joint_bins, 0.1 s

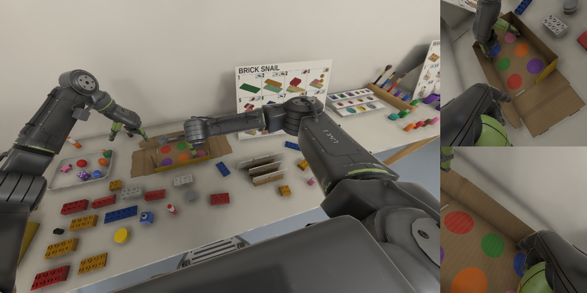R joints 80 21 -97 100 41 -75 87, 511 -9 12, 0 2 -100, 100 3 0, 69, tips 15 -11 122, 15 103 124, 6 43 74, -10 40 66, -22 39 60. L joints 70 30 -51 68 77 -100 -57, 551 218 91, -2 33 -94, -2 94 33, 72, tips 15 12 123, 15 -106 124, 6 -43 75, -10 -40 67, -21 -39 60. Torso joints 333. Base. Head -15 51. Camera 94 -19 516, 60 -16 -78, -26 -97 0

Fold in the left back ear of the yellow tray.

128 128 128 128 128 128 128 144 129 129 128 128 128 128 128 128 128 128 128 128 128 128 128 133 121 126 104 125 132 112 191 128 128 128 128 128 128 128 128 128 128 128 128 128 128 128 128 128 128 128 128 128
